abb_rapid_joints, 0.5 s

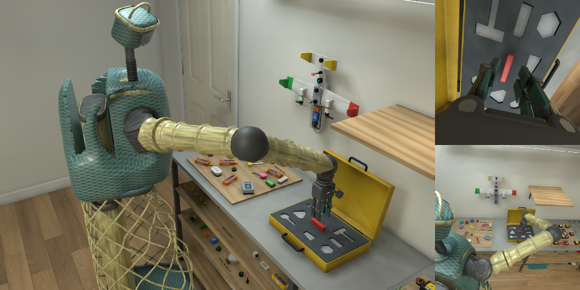R joints 114 52 41 95 -76 -60 104, 764 -423 133, 0 -1 -100, -94 -33 0, 40. Torso joints 791. Base. Camera 81 -1703 1188, 17 87 -46, 98 -20 -2
MoveAbsJ [113.8,51.8,40.5,94.6,-76.3,-59.7,103.5], vmax, fine, tool0;
g_MoveTo 40.0;
Set_torso [790.8];
Set_base [0.0,0.0,0.0];

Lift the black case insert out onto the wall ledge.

MoveAbsJ [113.3,51.7,40.4,94.5,-76.7,-58.9,103.7], vmax, fine, tool0;
Set_base [-0.1,0.0,0.0];
